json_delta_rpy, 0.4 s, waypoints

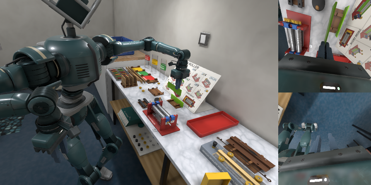R 270 -346 174, 0 1 -100, 26 -96 -1, 25. L 511 344 180, 0 0 -100, 66 75 0, 3. Base. Camera 623 -551 597, -34 81 -48, 91 41 4

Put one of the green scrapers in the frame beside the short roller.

{"right": {"position": {"x": -0.1, "y": 0.1, "z": 0.1}}, "left": {"position": {"x": 5.6, "y": -149.1, "z": -17.6}, "rotation": {"roll": -0.1, "pitch": 0.1, "yaw": 0.0}, "grip": 0.00}, "base": {"forward": 0.0, "left": -0.1, "turn_left": 0.0}}
